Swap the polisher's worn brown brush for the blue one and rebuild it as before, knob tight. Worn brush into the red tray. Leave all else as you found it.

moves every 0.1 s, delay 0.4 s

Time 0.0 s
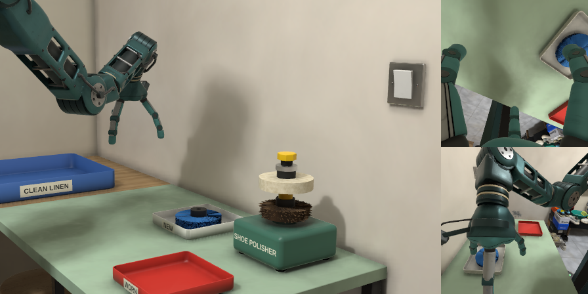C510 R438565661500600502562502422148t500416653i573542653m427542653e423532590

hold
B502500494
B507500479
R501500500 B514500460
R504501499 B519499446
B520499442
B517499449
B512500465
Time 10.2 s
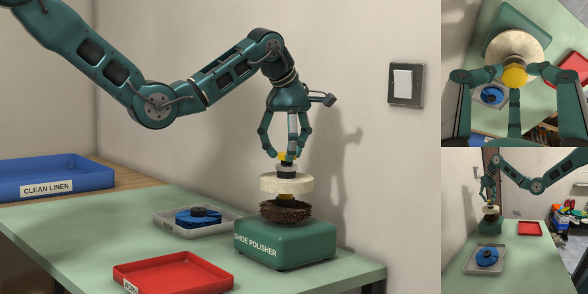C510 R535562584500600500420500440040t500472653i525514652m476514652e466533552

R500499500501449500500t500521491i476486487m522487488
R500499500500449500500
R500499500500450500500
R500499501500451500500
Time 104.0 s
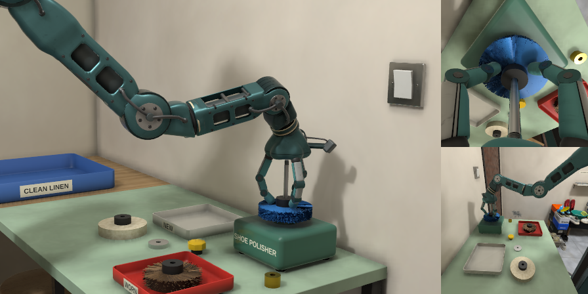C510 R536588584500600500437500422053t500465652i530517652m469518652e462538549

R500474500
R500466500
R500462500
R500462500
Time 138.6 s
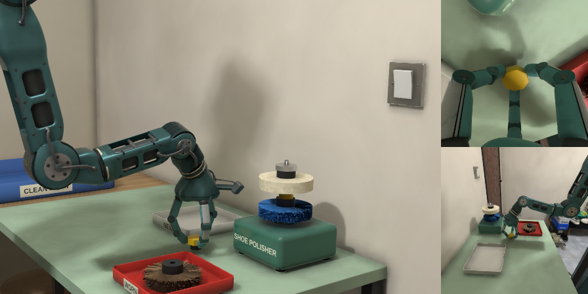C510 R486608586500600500441500419035t500476652i523513652m477513652e420560538

R509448500t500522489i471483482m528484483
R515450500500498500500
R520454499499496500500t500521490i473484484m527485485
R525461498499491501500t500518491i475486486m524487487
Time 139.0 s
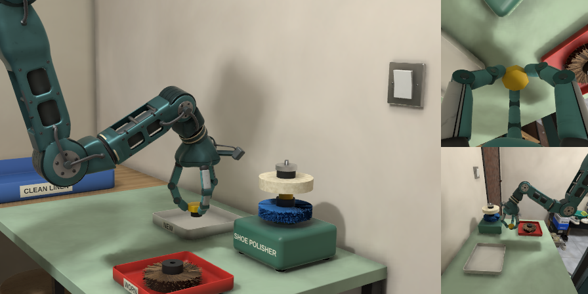C510 R487588586500600500441500419035t500476652i523513652m477513652e425559541

R528468498500486501500t500515493i479488489m520489490
R532474498500483500500
R536478498500482500500t500516493m521489490
R540482498500482500500t500517492i477487487m523487488
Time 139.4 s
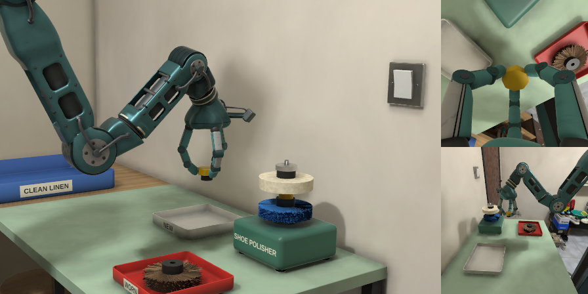C510 R495568585500600500447500415035t500476652i523513652m477513652e440553547

R543485498500482500500t500520491i474485485m526486486
R544487498500482500500t500522489i471483482m528484483
R544488497501483500500t500523488i470483481m529483482
R541491497501483499500
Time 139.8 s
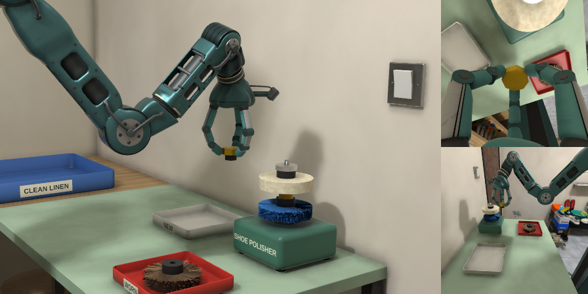C510 R509559585500600500470500405035t500476652i523513652m477513652e456543550

R535496498500483499500
R524501499500483499500
R512503500500483500500t500523488i469482480m530483482
R504505500500483500500t500522489i470483481m529484483
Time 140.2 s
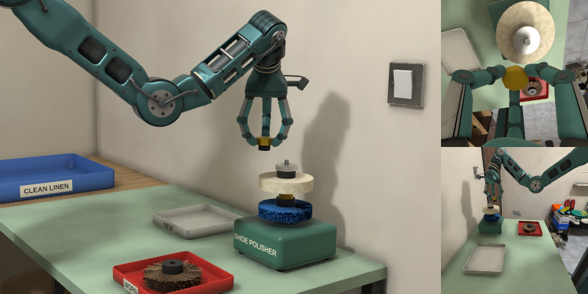C510 R528554584500600500495500400034t500476651i522513652m477513651e471528550

R502506500500482500500t500516493i477487488m522488489
R502507499500482500500m522488489
R502507499501483499500m522488489
R501507500501485500500m522488489
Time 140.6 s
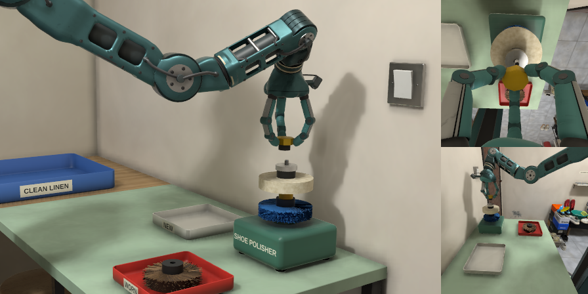C510 R534555584500600500520500402034t500476651i522513652m477513652e478518550

R500505500500489500500
R500503500500494500500
hold
hold
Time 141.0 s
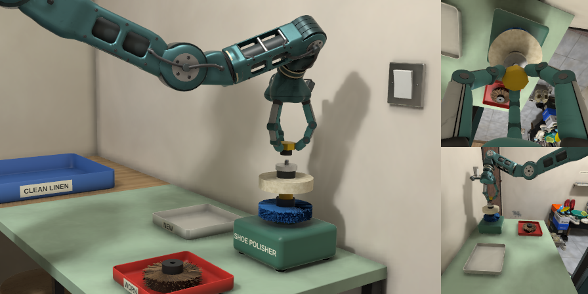C510 R535558584500600501543501410035t500476652i523513652m477513652e480514551

R500499500499500500500
R500501500
R500503500
R500505500
R500505500
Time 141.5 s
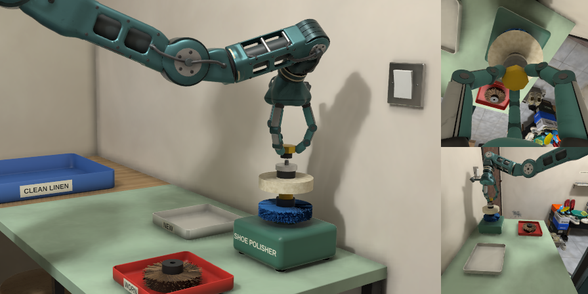C510 R535559584500600501548500412035t500476652i523513652m477513652e481512551

R500505500
R500505500i478487488m522489489
hold
hold
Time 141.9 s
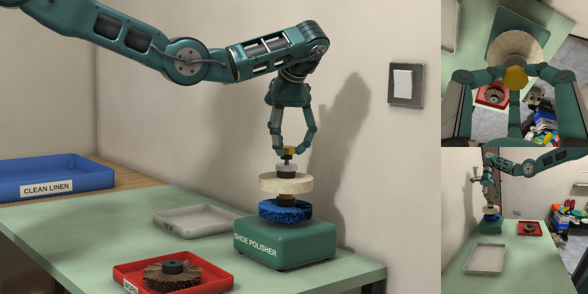C510 R535560584500600500548500412035t500476652i523513652m477513652e481512551

Rm522489489
Rm522489489
R500501500500501500500t500515494i479488489m520490491
R500501499500515500500t500513495i481489491m518491492
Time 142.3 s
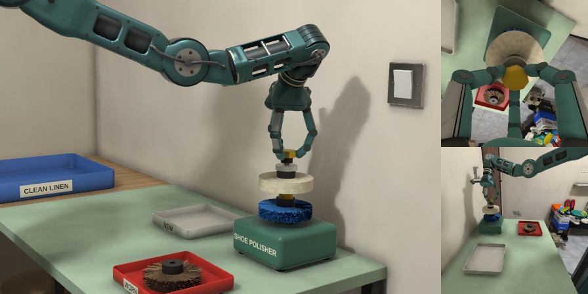C510 R535562584500600500548500412035t500476652i523513652m477513652e481512551

R500501499500533500500t500512495i482490491m517491492
R500501499500546500500t500513495i481489491m518491492
R499501498500551500500t500514494i481489490m519491491
R499501498500552500500m519491491
R499501499500552500500t500513494m518491492
R498501499500552500500t500513495i482490491m517492493
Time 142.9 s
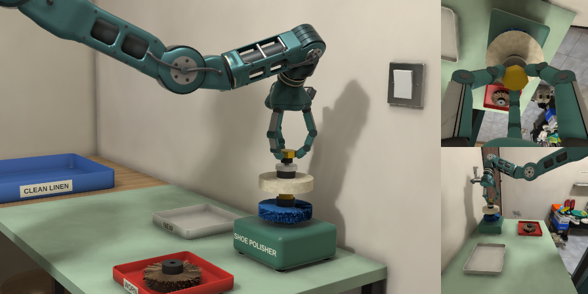C510 R536562584500600500520500402035t500475652i523513652m477513652e476521550

R498501499500550500500t500511496i485491493m515493494
R498501500500534500500t500505499i493496498m506497498
R498501500500515500500t500500499i501500500m499500500
Rt500499500
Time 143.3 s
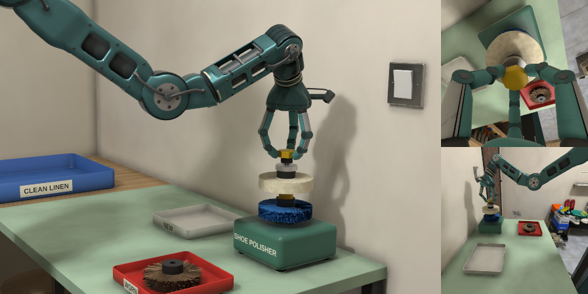C510 R536562584500600500449500414035t500475652i523513652m477513652e468531551

R499501500500500500500t500499500i501501500m499501500
R499501500500484500500t500499500i501501500m498501500
R499501499500465500500t500496500i504502500m496502500
R500500499500453500500t500494500i505503500m496502500
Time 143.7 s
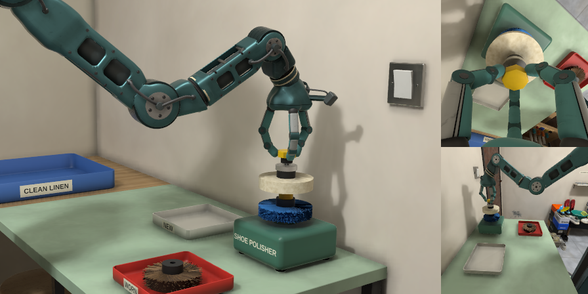C510 R536562584500600500420500440038t500473652i524514652m476514652e466533552

R501499499500450500500t500494500i504502500
R501499500500449500500t500497500i502501500
R501499500500449500500
R501499501501451500500
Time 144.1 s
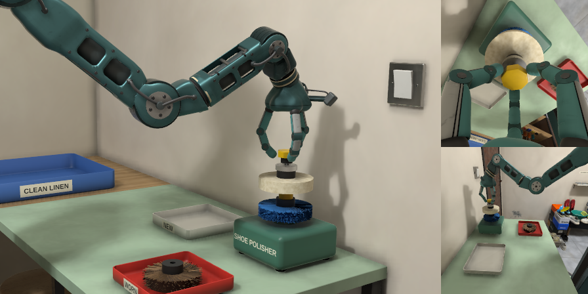C510 R535562584500600500443500418045t500470652i527515652m473515652e469531550

R501499500501454500500t500501500i499499500m501500500
R500500500500468500500t500505500i496498500m503498500
hold
Rt500505500i496498500m503498500
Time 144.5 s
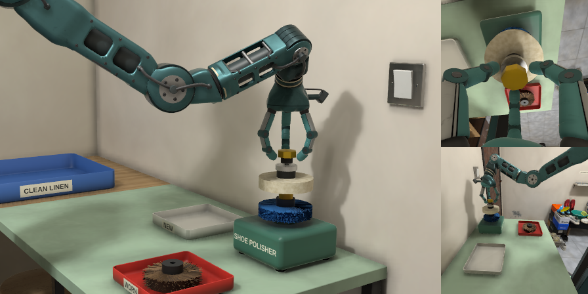C510 R535562584500600499513499401051t500466652i529517652m471517652e477520550

Rt500505500i496498500m503498500
R501499500500515500500i496498500m503498500
R501500500500533500500t500501500i497499499m501499500
R500501499500546500500t500507497i490494496m510494496
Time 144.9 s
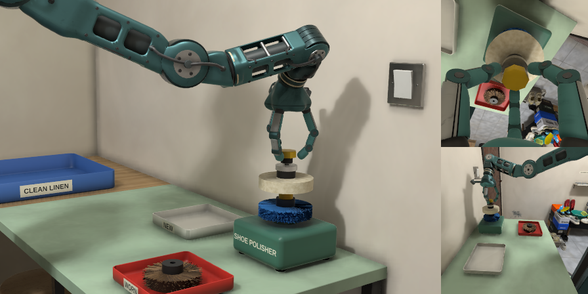C510 R535562584500600500548500412044t500470652i526515652m474515652e481513551

R499501499500550500500t500513494i484491492m517490492
R499500500500551500500t500514494i483490492m517490492
R499500500500551500500t500515494i482489491m519489491
R499500500500551499500t500518492i479488489m522487489
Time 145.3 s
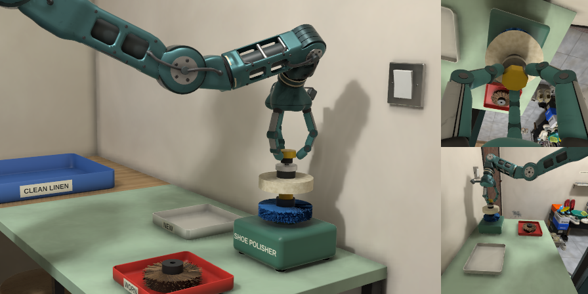C510 R536562584500600499519499402039t500473653i524514652m475514652e476521549

R499499500500549499500t500516493i481489490m520488490
R499499500500533500500t500507498i492495497m508495497
R499500500500514500500t500499500i501500500m499500500
Rt500499500i501501500m499501500
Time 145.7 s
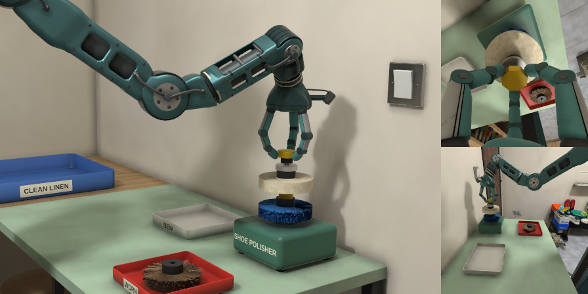C510 R536562584499600500449500414036t500474652i522513652m477513652e468531551

R499500500500499500500t500498500i501501500m498501500
R499500500500484500500t500498500i502501500m498501500
R500500500500465500500t500496500i504502500m496502500
R500500500500453500500t500495500i504503500
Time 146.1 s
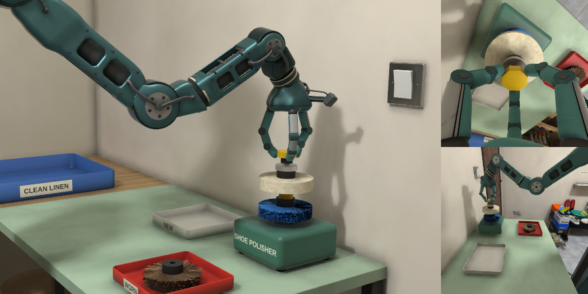C510 R536562584500600500420500440038t500473652i524514652m476514652e466533552

R501500500500450500500
R501499500500449500500t500498500
R501499500500449500500m499501500
R500500500500450500500
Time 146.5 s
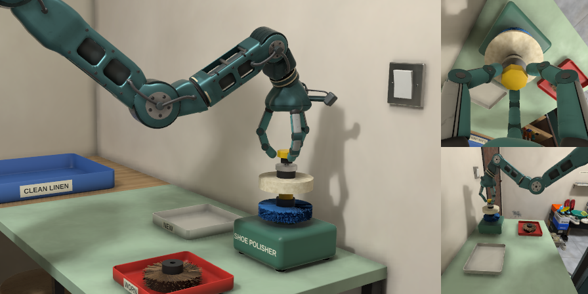C510 R535562584500600500443500418045t500469652i526515652m473516652e469531550

R500500500501453500500t500501500i499500500m500500501
R500499500501469501500t500505500i496498500m503498500
R500499500500487500500m504498500
Rt500505500i496498500m504498500
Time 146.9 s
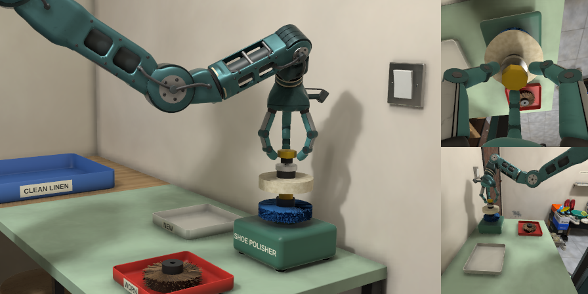C510 R535562584500600499513499401050t500466652i529517652m471517652e477520550

Rt500505500i496498500m504498500
Rm504498500
Rt500505498i493496497m506496497
R501500500500502500500t500512494i483490492m516491492
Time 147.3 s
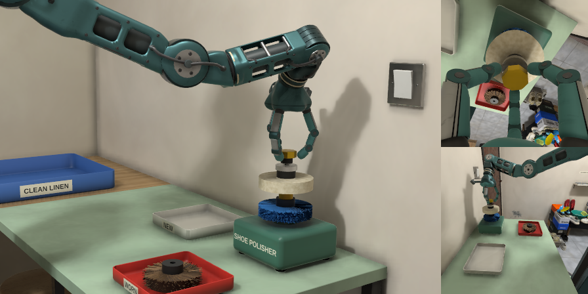C510 R535562584500600500548500412043t500471652i526515652m474515652e480513551

R501500500500516500500t500513494i482489491m517490492
R500499500500533500500
R500499499500545500500t500513494i482489491m517490491
R500500499500550500500t500514494
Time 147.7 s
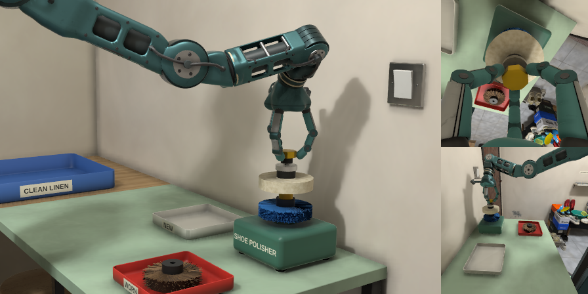C510 R535562584500600500547500412037t500474652i524514652m477513652e480513551

R500500499500551500500
R500499499500551500500t500516493i478487489m521488489
R500499499500550500500t500519491i475485486m523486487
R499499499500548499500t500517493i477487488m521488489
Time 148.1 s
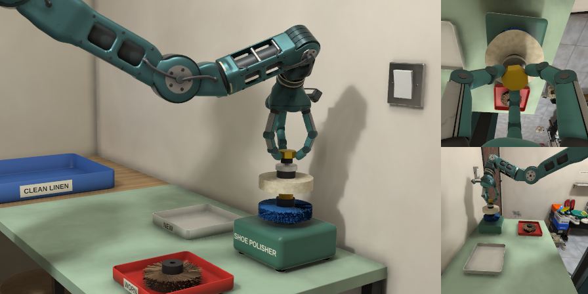C510 R535562584500600499501499400036t500474651i523513652m478513651e474525549

R499499500500533499500t500507497i490494496m509495496
Rt500499500i501500500m499500500
R499499499500503500500t500499500i501501500
R500499499500499500500t500498500i501501500m499501500
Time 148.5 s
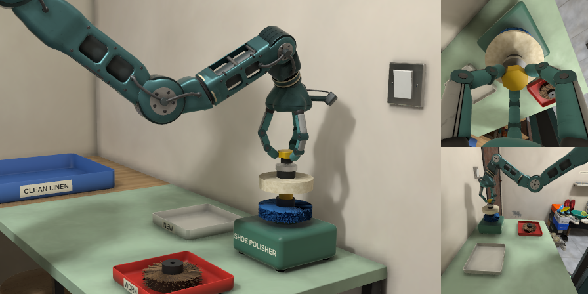C510 R536562584499600500434500425035t500475651i523513651m478513651e467533551

R500500499500484500500t500498500i502501500m498501500
R500500500500465500500t500497500i503502500m497502500
R500500500500453500500
R500500500500450501500t500497500m498501500
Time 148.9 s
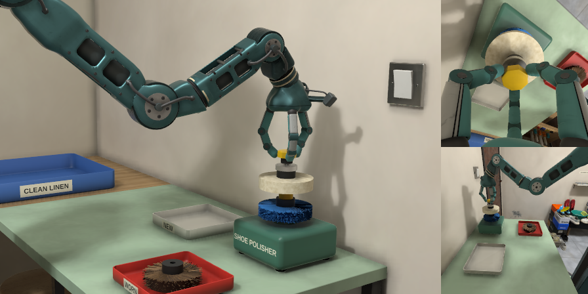C510 R535562584500600500420500440039t500472652i525514652m476514652e466533552

R500500500500449501500i502501500m498501500
R500500500500449500500t500498501m498501501
R500500500501450500500
R501499500501453500500t500500501i499500501m500500501
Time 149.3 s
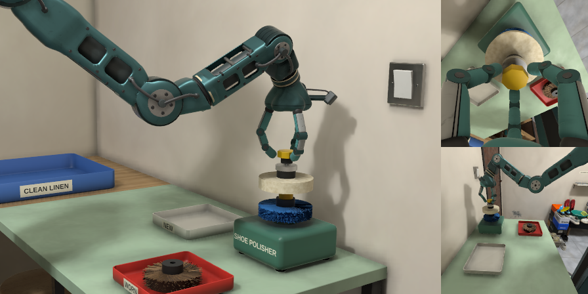C510 R535562584500600500459500409046t500469652i527516652m473515652e471529550

R501499500501469500500t500505500i497498500m504498500
R500500500500487500500t500506500i496498500
Rt500506500i496497500m505497500
Ri496498500m504498500
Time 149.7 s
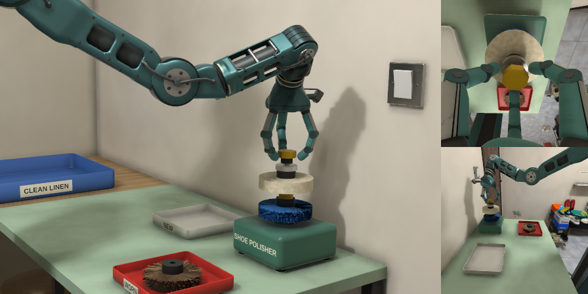C510 R535562584500600500529500404050t500467653i529517652m471517652e479516550

R500499500500515500500t500503499i498499499m502499499
R501500500500533500500t500509497i490494496m509495496
R500501500500546500500t500514494i484491493m516491492
R500500499500550500500t500512495i486492494m515492493
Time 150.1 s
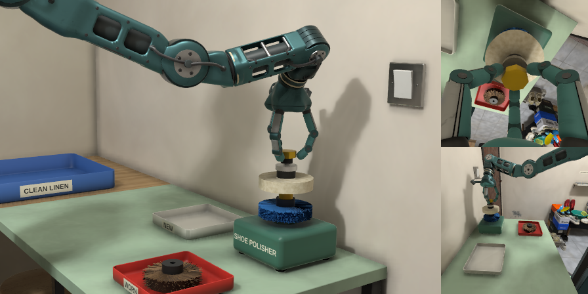C510 R535562584500600500548500412040t500473653i525515652m476514653e481513551

R500500499500551500500t500512495
R500500499500551500500t500513495i485491493m516491493
R499500499500551499500t500515494i483490492m517490492
R499500499500549500500t500513495i485491493m516491493
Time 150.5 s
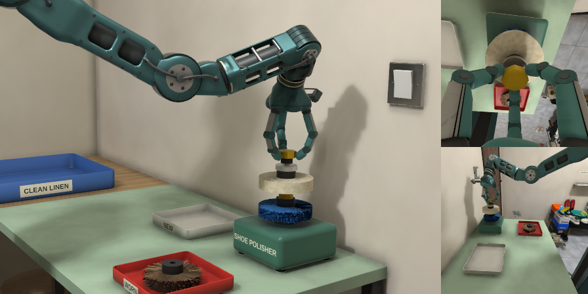C510 R535562584500600500501500400036t500475652i523514652m477513652e474525549

R499500500500533500500t500506498i493496498m507496498
R499500500499514500500t500499500i501500500m499500500
Rt500499500m499501500
R499500499500499500500t500498500i501501500m498501500
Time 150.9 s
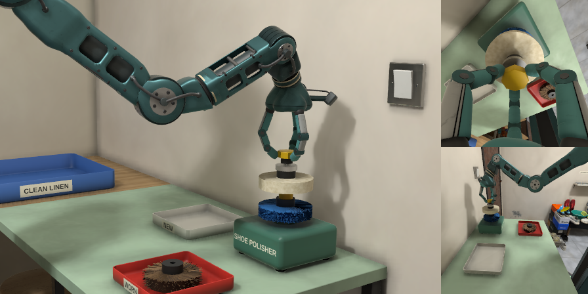C510 R536562584500600500434500425036t500475652i523513652m477513652e467533551

R500500499500484500500t500498500i502501500m498501500
R500500500500465500500t500496500i504502500m496502500
R500500500500453500500t500494499
R500500499500450500500t500496499m497502500
